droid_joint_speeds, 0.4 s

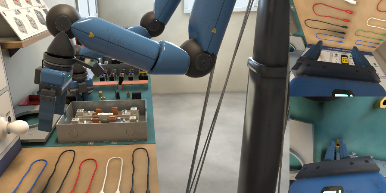R joints -4 25 53 0 -78 -110, 567 -186 29, 0 -1 -100, -91 -41 1, 16. L joints 11 10 106 0 -101 -11, 525 305 203, 24 5 -97, -1 100 5, 94. Torso joints 845. Base. Camera 303 926 475, 0 -94 -35, -100 1 -3

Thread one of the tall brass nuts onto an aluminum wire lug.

[-0.05, -0.14, 0.64, 0.00, -0.50, -0.35, 1.00, 0.00, 0.00, 0.00, 0.00, 0.00, 0.00, 0.00, 0.000, 0.000, 0.000, 0.000]
